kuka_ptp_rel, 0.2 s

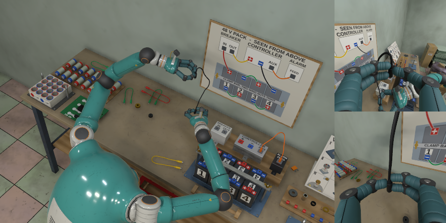R joints 90 51 -50 102 -123 34 -61, 631 49 247, 59 77 -25, 79 -62 -3, 3, tips 0 -13 128, 12 6 129, -12 8 130. L joints 114 62 -36 90 -85 57 -81, 580 39 522, 57 -79 -24, -81 -58 0, 4, tips 0 12 131, 12 -7 131, -12 -9 131. Torso joints 422. Base. Camera -398 -763 1603, 49 48 -73, 74 -67 5

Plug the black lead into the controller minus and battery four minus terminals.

R: PTP_REL {A1 -0.90, A2 2.25, A3 0.94, A4 2.06, A5 -0.53, A6 -0.09, A7 0.00}
R: GRIP(0.0)
L: PTP_REL {A1 -3.95, A2 1.36, A3 -0.30, A4 4.37, A5 -2.28, A6 -3.03, A7 2.02}
L: GRIP(0.4)
